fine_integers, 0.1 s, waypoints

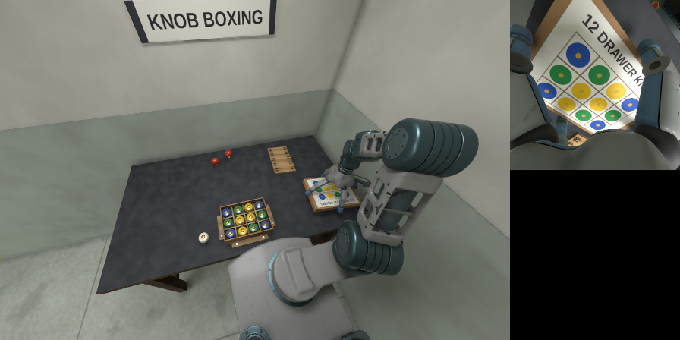R 318 -329 66, 0 -1 -100, 16 99 -1, 160, tips 0 -114 144, 94 0 157, 0 115 143, -91 0 158. Base. Camera 12 140 741, 61 -19 -77, -30 -95 0
31782,-32917,6562,2535,31305,-161,16040,0,-11374,14435,9384,0,15697,0,11528,14342,-9118,0,15809,0,0,0

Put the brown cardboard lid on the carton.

32379,-31008,8562,4887,31146,-263,16040,0,-10882,14790,8161,0,16121,0,10631,14904,-7956,0,16193,22,2,4
